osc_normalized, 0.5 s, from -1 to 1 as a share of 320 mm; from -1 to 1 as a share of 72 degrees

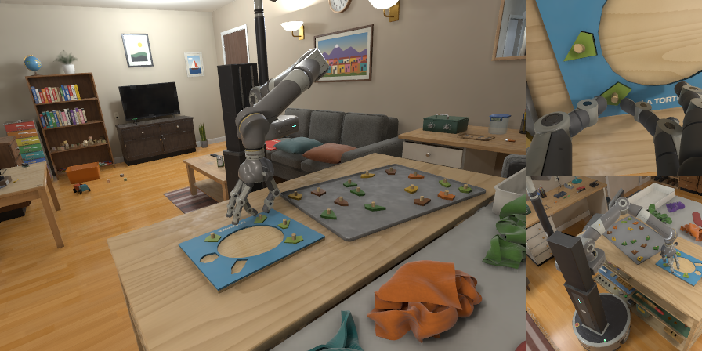R 413 -489 55, 0 0 -100, -46 -89 0, 18, tips 0 -23 176, 30 95 176, 0 19 178, -30 95 176. Base. Camera 1021 -1159 476, -62 72 -32, 77 63 -8

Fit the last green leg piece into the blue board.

[0.168, 0.266, 0.104, -0.020, -0.031, -0.001, 0.74, 0.000, 0.005, 0.000, 0.000, 0.070, -0.045, 0.000, 0.000, 0.000, 0.000, 0.058, -0.038, 0.000, 0.000, 0.000]
